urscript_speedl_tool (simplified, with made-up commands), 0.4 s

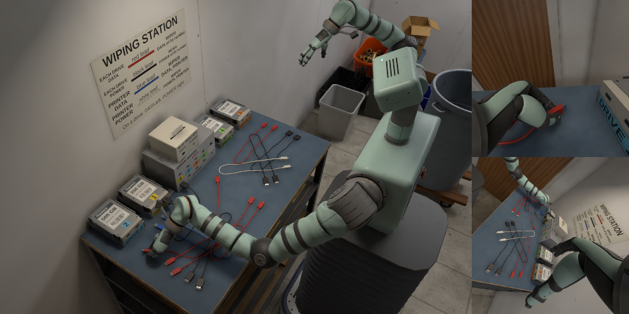R 290 769 1266, -9 98 15, -85 0 -53, 81, tips 13 -10 103, 18 89 104, 3 90 105. L -289 1120 658, -59 80 9, 15 0 99, 0, tips 12 -30 103, 14 -47 104, 6 -36 57. Base. Camera 1132, 0 71 70, 100 0 0

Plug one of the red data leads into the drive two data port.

right: speedl(in_tool([0.000, 0.000, 0.000, 0.00, 0.00, 0.00]), a=5)
right: rq_move(0)
right: set_thumb([0.000, 0.000, 0.000])
right: set_index([0.000, 0.000, 0.000])
right: set_middle([0.000, 0.000, 0.000])
left: speedl(in_tool([0.002, 0.001, -0.003, -0.06, 0.01, -0.02]), a=5)
left: rq_move(255)
left: set_thumb([0.000, 0.000, 0.000])
left: set_index([0.000, 0.000, 0.000])
left: set_middle([0.000, 0.000, -0.010])
set_base([0.000, 0.000, 0.000])
